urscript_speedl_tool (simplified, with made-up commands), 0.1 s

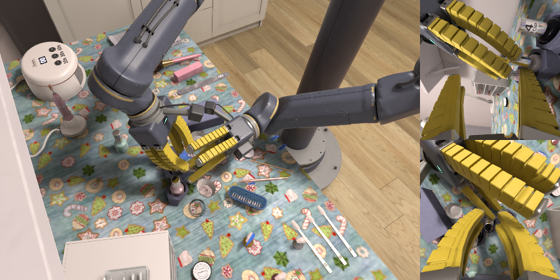R -51 571 339, 38 92 -10, -24 0 -97, 25. L -36 548 304, -78 -2 -63, -18 97 19, 105. Camera 646, 1 83 56, 100 -2 0

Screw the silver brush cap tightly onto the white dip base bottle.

right: speedl(in_tool([-0.001, -0.006, 0.000, 0.06, -0.01, -0.13]), a=5)
right: rq_move(229)
left: speedl(in_tool([0.000, 0.000, 0.000, 0.00, 0.00, 0.00]), a=5)
left: rq_move(5)
